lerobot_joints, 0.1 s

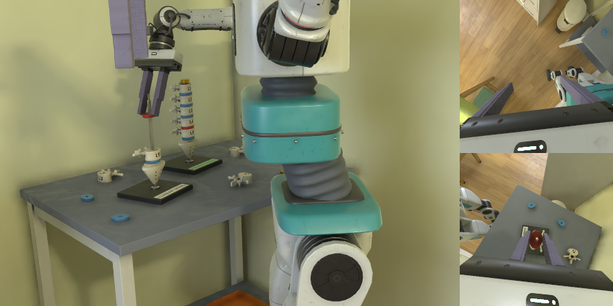R joints 97 95 -95 119 -74 72 -38, 380 -353 995, 21 37 -91, 86 -50 -1, 34. L joints 13 124 16 113 133 -101 28, 293 370 1212, 0 0 -100, 0 -100 0, 128. Torso joints 396. Base. Camera 154 1223 1287, 1 -97 -26, -100 0 -4
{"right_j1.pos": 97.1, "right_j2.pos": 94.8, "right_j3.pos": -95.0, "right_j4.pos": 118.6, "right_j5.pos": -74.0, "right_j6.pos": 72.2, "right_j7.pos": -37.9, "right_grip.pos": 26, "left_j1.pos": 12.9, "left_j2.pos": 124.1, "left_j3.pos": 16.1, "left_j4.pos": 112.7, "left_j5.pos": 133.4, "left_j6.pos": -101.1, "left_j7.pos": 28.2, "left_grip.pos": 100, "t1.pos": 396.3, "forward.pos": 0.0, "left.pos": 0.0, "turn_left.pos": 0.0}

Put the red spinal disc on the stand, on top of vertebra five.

{"right_j1.pos": 93.0, "right_j2.pos": 94.8, "right_j3.pos": -98.0, "right_j4.pos": 118.6, "right_j5.pos": -76.5, "right_j6.pos": 65.9, "right_j7.pos": -39.6, "right_grip.pos": 19, "left_j1.pos": 12.9, "left_j2.pos": 124.1, "left_j3.pos": 16.1, "left_j4.pos": 112.8, "left_j5.pos": 133.3, "left_j6.pos": -101.1, "left_j7.pos": 28.3, "left_grip.pos": 100, "t1.pos": 396.3, "forward.pos": -0.2, "left.pos": 0.0, "turn_left.pos": 0.0}
